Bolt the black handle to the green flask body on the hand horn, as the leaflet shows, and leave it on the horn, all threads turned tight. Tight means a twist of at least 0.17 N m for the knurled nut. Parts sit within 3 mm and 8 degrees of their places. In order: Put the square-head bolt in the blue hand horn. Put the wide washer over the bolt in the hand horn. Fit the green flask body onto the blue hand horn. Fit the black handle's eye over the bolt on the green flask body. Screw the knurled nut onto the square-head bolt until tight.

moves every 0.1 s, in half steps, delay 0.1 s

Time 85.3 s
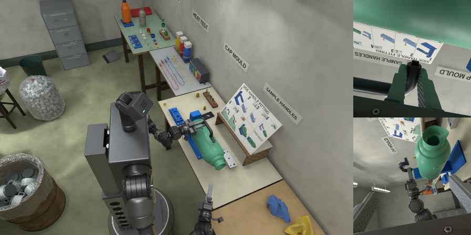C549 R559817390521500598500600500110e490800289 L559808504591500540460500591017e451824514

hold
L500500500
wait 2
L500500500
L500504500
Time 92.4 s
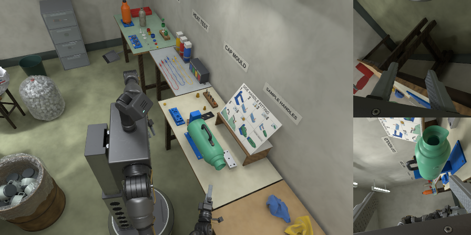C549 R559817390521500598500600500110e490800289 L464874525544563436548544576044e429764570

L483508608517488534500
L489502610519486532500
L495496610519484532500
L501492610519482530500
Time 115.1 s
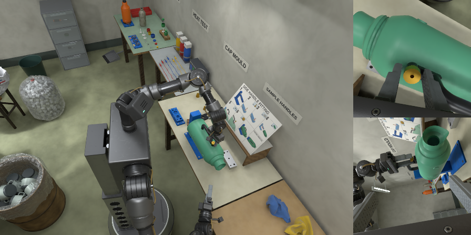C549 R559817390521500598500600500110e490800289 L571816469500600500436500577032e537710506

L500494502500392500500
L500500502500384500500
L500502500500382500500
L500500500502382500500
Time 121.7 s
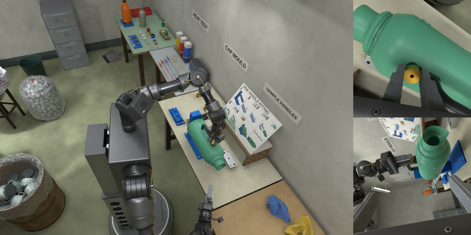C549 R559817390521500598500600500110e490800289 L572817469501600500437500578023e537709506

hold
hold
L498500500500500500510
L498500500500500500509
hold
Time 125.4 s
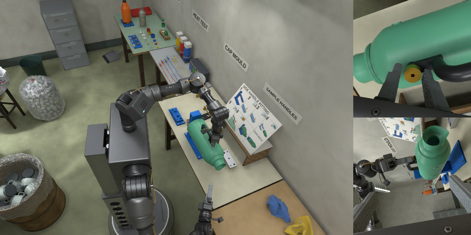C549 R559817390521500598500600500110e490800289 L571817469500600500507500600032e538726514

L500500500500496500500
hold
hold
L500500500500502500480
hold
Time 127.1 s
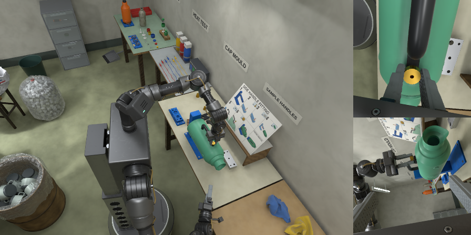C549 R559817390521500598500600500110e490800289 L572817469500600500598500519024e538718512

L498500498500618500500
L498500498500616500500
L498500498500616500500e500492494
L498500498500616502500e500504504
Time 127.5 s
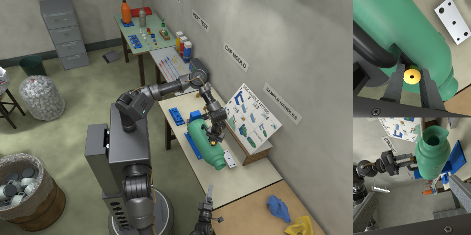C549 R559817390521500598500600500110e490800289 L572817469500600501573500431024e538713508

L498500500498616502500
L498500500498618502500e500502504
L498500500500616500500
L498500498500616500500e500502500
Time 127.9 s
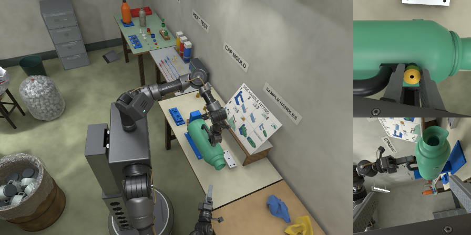C549 R559817390521500598500600500110e490800289 L572817469500600500508500400024e538713508

L498500500500618500500e500504502
L498500500500618502500e500506504
L498500500500616502500
L498500500500618500500e500502502
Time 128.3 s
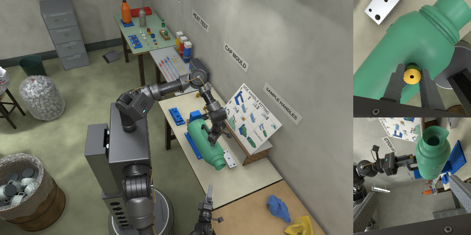C549 R559817390521500598500600500110e490800289 L572817469500600500431500427024e538713508

L498500500500616500500
L498500500500616502500e500502502
L498500500500618502500e500506504
L498500500500618502500
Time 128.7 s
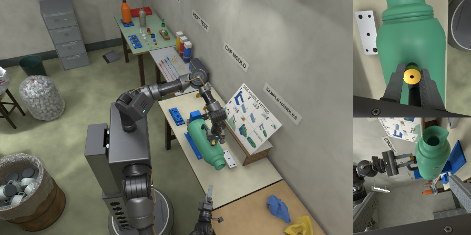C549 R559817390521500598500600500110e490800289 L572817469500600500400500503024e538713508

L498500500500610500500e500492494
L498500500500596500500
L498500500500566502500
L498500500500534502500
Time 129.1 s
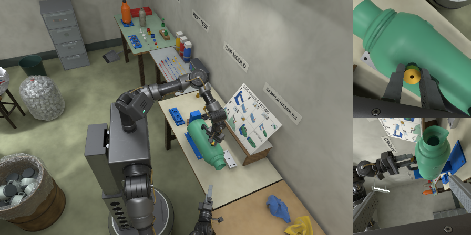C549 R559817390521500598500600500110e490800289 L572817469501600500431500572024e538712507

hold
hold
hold
L498500500500500500510
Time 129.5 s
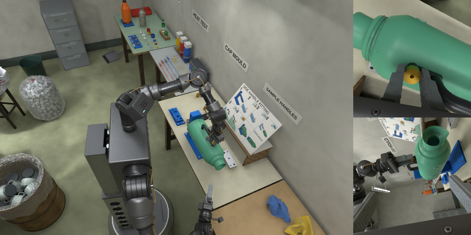C549 R559817390521500598500600500110e490800289 L572817469500600500442500582024e538711507

L498500500500500500509
hold
hold
L500496502500482500500
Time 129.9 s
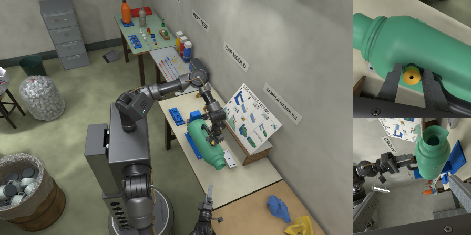C549 R559817390521500598500600500110e490800289 L571817469500600500442500582033e538711507

L500486500500450500500
L500484500500420500500
L500490500500398500500
L500498500500388500500
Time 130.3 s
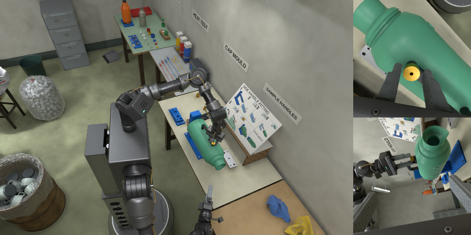C549 R559817390521500598500600500110e490800289 L571815469500600500415500552033e537712508

L502500500500382500500
L502500500500382500500
L498500500500384500500
L498500500500382500500e500520510
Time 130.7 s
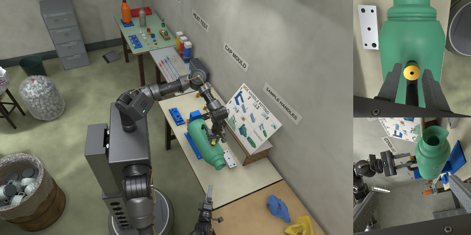C549 R559817390521500598500600500110e490800289 L571815469500600500408500461033e538718512

L500500500500382500500
L500500500500382500500
L500500500500384500500e500506502
L500500500502384500500
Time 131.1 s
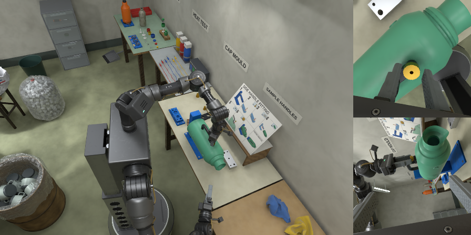C549 R559817390521500598500600500110e490800289 L571815469500600500458500409033e538722514

L500500500502384500500e500496498
L498500500500384500500e500496498
L500498500500382500500e500500500
L500498500500382500500e500500500
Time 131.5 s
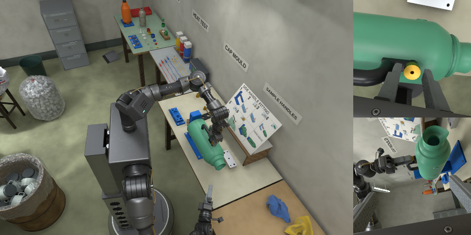C549 R559817390521500598500600500110e490800289 L571815469500600500540500408033e538721513

L500500500500382500500
L498500500500382500500e500496498
L498500500500382500500
L500498500500384500500e500494498
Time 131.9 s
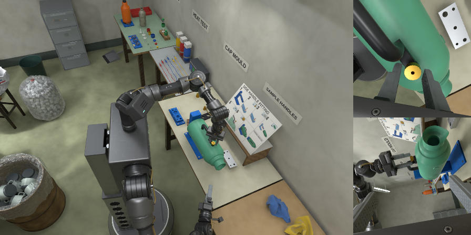C549 R559817390521500598500600500110e490800289 L571815469500600500595500470033e538722514

L500500500500382500500
L500500500500384500500e500494498
L500502500500384500500e500496498
L500498500500384500500e500496498
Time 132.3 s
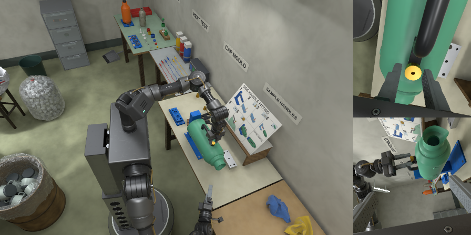C549 R559817390521500598500600500110e490800289 L571815469500600500586500551033e538722514

L498498500500382500500e500500500
L500504500500390500500
L500514502500404500500
L500516502500430500500
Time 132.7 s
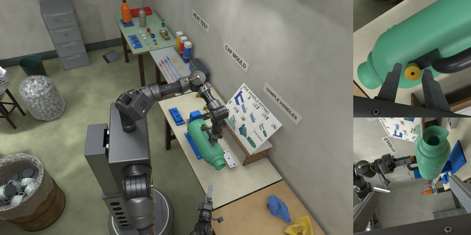C549 R559817390521500598500600500110e490800289 L571815469500600500523500597033e538722514

L500508500500468500500
hold
L500498500500500500500
hold
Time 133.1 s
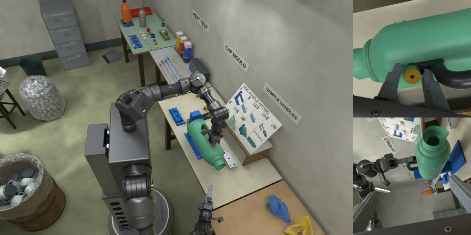C549 R559817390521500598500600500110e490800289 L571817469500600500500500600033e538726514

L500500500500500500479
L500500500
hold
hold
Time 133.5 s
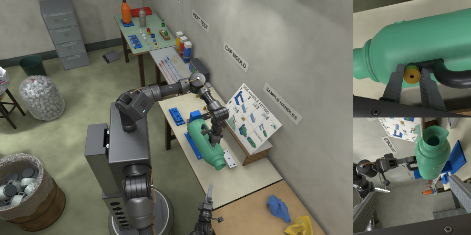C549 R559817390521500598500600500110e490800289 L571817469500600500500500600024e538726514

L500500500500506500500
L500500500500534500500e500486496
L500500500500564500500
L500500500500592500500
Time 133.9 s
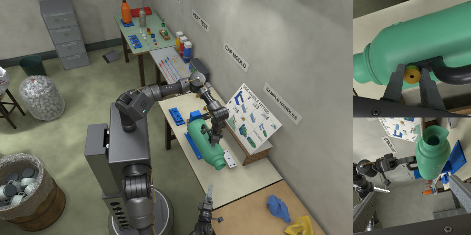C549 R559817390521500598500600500110e490800289 L571817469500600500516500599024e538725514

L500500500500610500500
L500500500500616500500e500470488
L500500500500618500500
L500500498500616500500
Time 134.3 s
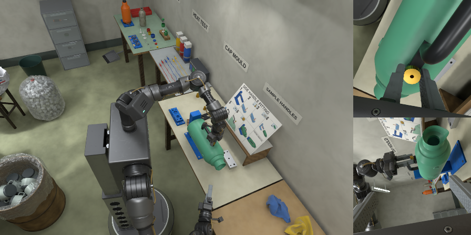C549 R559817390521500598500600500110e490800289 L571817469500600500581500559024e538720512

L498500498500614500500
L498500498500600500500
L498500498500584500500e500478486
L498500498500574500500
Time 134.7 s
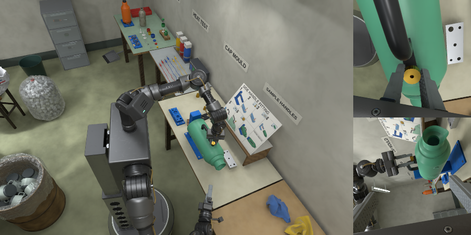C549 R559817390521500598500600500110e490800289 L572817469500600501599500488024e538716510

L498500498498570500500
L498500498498570502500e500502502
L498500498500570502500
L498500498500570500500
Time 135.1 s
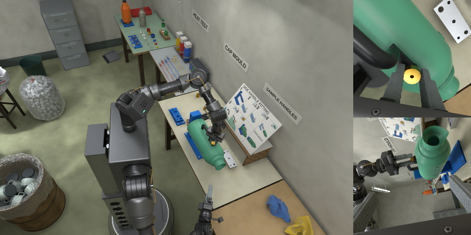C549 R559817390521500598500600500110e490800289 L572817469500600500580500441024e538713509

L498500498500570500500e500506504
L498500498500570500500
L498500500498570502500
L498500500498570502500e500502502
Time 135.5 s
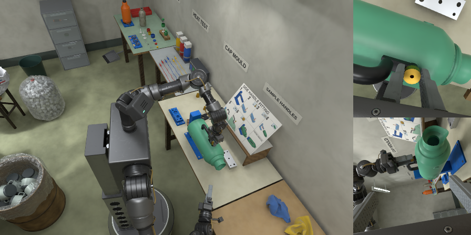C549 R559817390521500598500600500110e490800289 L572817469500600501541501409024e538713508

L498500500498570500500
L498500500498570500500
L498500500500568500500e500502502
L498500500500552500500
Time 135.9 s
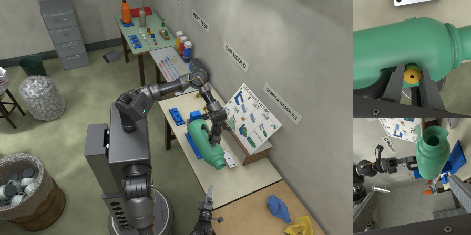C549 R559817390521500598500600500110e490800289 L572817469500600500492500400024e538712508

L498500500498534500500e500510508
L498500500498526500500
L498500500500494500500e500498498
hold
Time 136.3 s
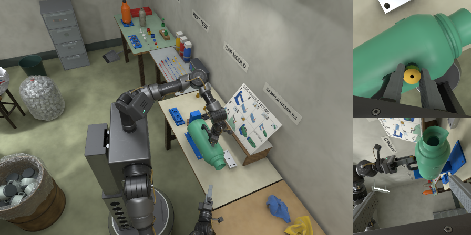C549 R559817390521500598500600500110e490800289 L572817469500600500469500405024e538714509

hold
hold
hold
L498500500500526500500
L498500500500552500500e500504502
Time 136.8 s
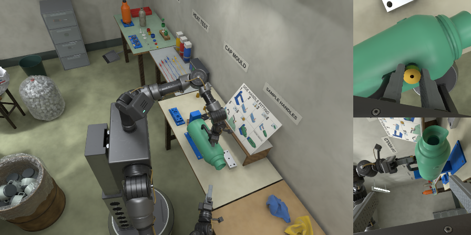C549 R559817390521500598500600500110e490800289 L572817469500600500476501403024e538713508

L498500500500562502500
L500500500500560502500
L502500500500552500500e500498500
L502500500500544500500e500510508
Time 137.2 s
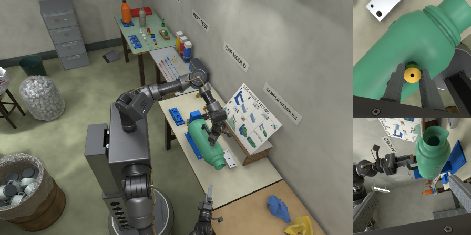C549 R559817390521500598500600500110e490800289 L571817469500600501441500420024e538713507

L500500500500526500500
hold
hold
L500500498500502500517
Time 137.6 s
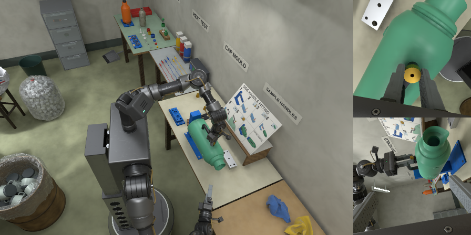C549 R559817390521500598500600500110e490800289 L572817469500600501426500433023e538714508

hold
hold
hold
L500494502
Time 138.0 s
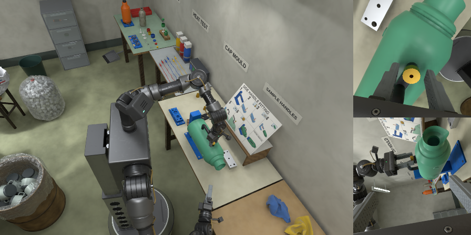C549 R559817390521500598500600500110e490800289 L572817469500600501425500434040e538714508

L500474502
L498450502
L492426504
L482412512
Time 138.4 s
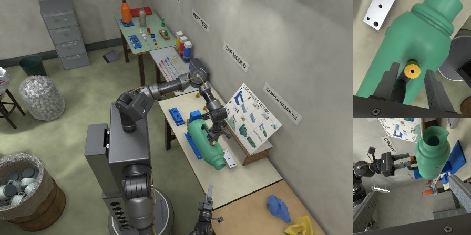C549 R559817390521500598500600500110e490800289 L572812469500600501425500434040e537710509

L465418529
L447430541
L435444552
L433452554
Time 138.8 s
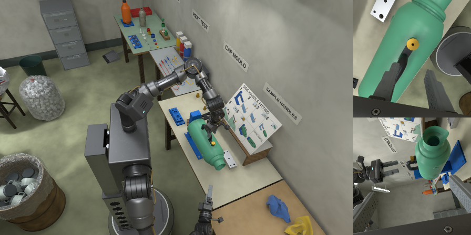C549 R559817390521500598500600500110e490800289 L565795474500600501425501434040e530698517

L439460548
L451468535
L465478525
L476486519
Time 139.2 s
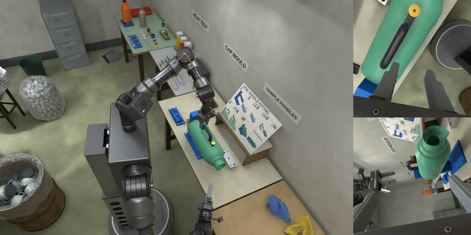C549 R559817390521500598500600500110e490800289 L552786484500600501425501434040e520692529

L488492510500500500500
hold
hold
hold
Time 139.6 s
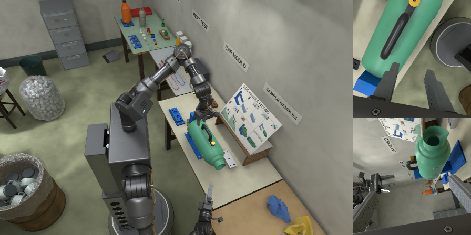C549 R559817390521500598500600500110e490800289 L549784486500600501425501434040e517690532

hold
hold
hold
hold
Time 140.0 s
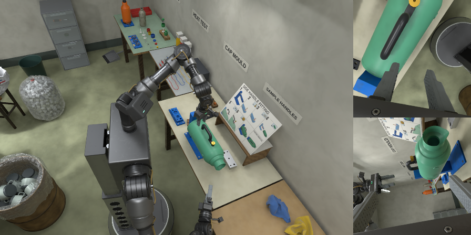C549 R559817390521500598500600500110e490800289 L549784486500600501425501434040e517690532

hold
hold
hold
hold
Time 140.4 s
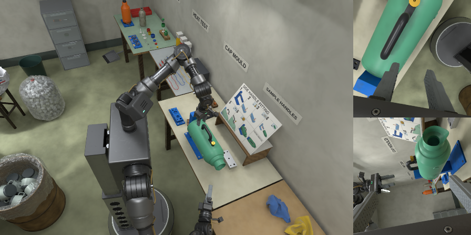C549 R559817390521500598500600500110e490800289 L549785486500600501425501434040e517690532

hold
hold
hold
hold
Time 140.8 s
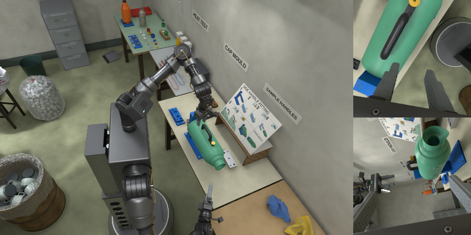C549 R559817390521500598500600500110e490800289 L549785486500600501425501434040e517690532

done
